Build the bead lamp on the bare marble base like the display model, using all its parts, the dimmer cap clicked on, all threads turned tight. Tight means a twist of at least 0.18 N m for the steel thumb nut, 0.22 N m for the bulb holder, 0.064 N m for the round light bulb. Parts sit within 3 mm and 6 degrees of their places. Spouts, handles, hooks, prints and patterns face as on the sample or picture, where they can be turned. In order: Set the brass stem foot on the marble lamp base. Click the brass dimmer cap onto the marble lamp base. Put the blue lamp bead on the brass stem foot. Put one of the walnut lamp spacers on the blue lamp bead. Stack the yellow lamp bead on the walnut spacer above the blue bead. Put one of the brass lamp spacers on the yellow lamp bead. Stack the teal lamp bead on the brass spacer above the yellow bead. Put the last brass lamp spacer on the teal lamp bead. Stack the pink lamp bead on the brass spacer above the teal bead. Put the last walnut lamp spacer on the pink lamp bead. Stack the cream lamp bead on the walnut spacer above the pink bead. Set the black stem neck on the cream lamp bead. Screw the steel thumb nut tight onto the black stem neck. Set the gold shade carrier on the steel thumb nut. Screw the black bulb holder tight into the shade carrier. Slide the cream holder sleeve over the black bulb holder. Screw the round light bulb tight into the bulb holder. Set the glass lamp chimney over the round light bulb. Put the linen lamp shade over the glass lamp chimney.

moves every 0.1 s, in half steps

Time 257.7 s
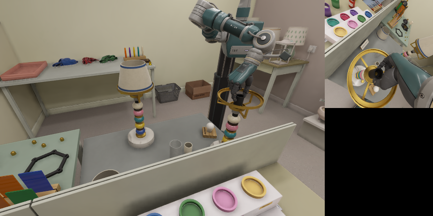C531 R581577400516599505409517463018t514524624i515569625m507545563r490542556l478542551e548503471

R503498505501620502500e568522462
R503498505500620500500
R504500505500620500500e557534470
R504500505500620500500t505517496i502482496r500501500
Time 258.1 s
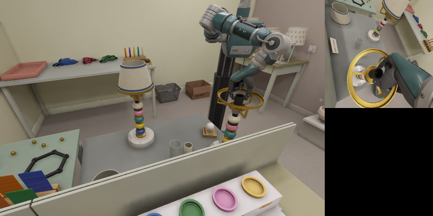C531 R581577400514598489418518554018t514524624i515569625m507545563r490542556l478542551e560508465

R504498505500598500500t502508498i501491498
R504498505500562500500t500499500i500499500r500499500
R504500505502538499500i500501500r500499500e523506493
R504500505502530499500t500498500i500501500e540480496
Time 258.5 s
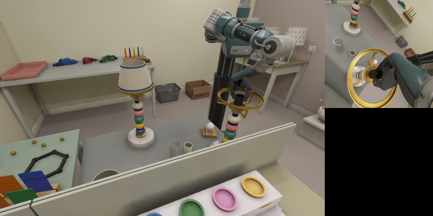C531 R581577400509599485449517584021t513522625i515571626m507545563r490542556l478542551e565512462

R504498505500528500500t500498500i500502500e553464499
R504496503498520501500t501497500i501503500e545472500
R501496502497510499500t501494500i500507500m500499505r500498502l500499501
Rt501495500i500506500m500499506r500499506l501498505
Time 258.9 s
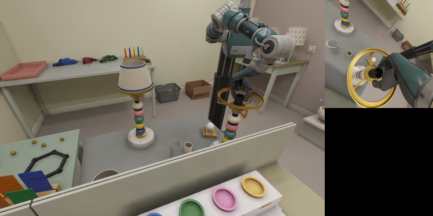C531 R581577400507598483459518589028t514517624i515576626m507545565r490541557l478541551e572506462

Rt501497500i500503500m500500506r500499505l500498504
Rm500500506l501498506
Rm500499505r500500502
Rm500499504r500500502l501499504
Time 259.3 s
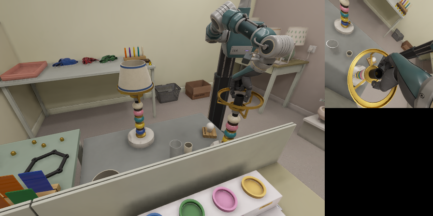C531 R581577400507598483459518589030t515516624i515578626m507544572r490540562l479539558e572506462

R504500505r500500502l500500502
Rm500500501r500500502
R503498505r500500502
Rr500500502
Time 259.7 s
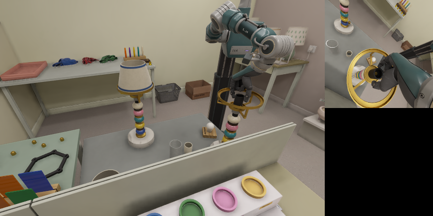C531 R581577400507598483459518589030t515516624i515578626m507544574r490540565l478539559e572506462

hold
R501500502501494502500
R501500502501468502500e497504499
R501500502500438500500e476502501
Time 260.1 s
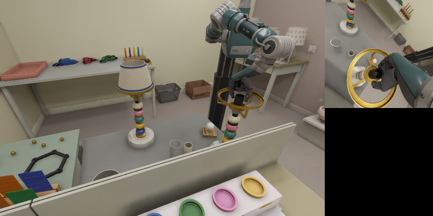C531 R581577400509598485446517582030t515516624i515578626m507544574r490540566l478539559e572505463

R501498502500410500500e451504509
R500498500500392500500
R501498497500382500500e445488520
R503496496500380500500
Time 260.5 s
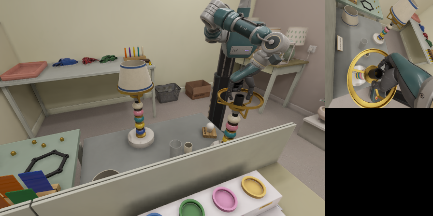C531 R581577400517598496404517521030t515516624i515578626m507544574r490540566l478539559e561503466

R504498498500380500500
R504498498498380501500
R504500500498382501500
R504498500500382500500e433504535
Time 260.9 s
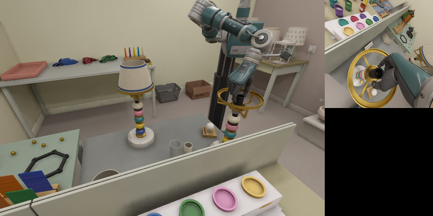C531 R582577400514599509421516441030t515516624i515578626m507544574r490540566l478539559e547501473

R505498502500380500500
R505500502500382500500e436522534
R505500502500388500500
R505500502500394500500
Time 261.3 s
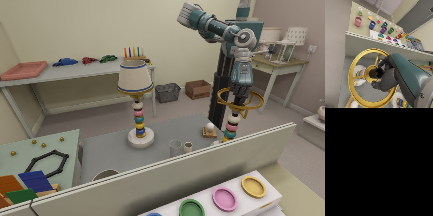C531 R582577400503599515481516403030t515516624i515578626m507544574r490540566l479539559e534505480

R505500502500400500500e465538515
R504500503500404500500
R504498503500406500500e487536500
R503500505500406500500
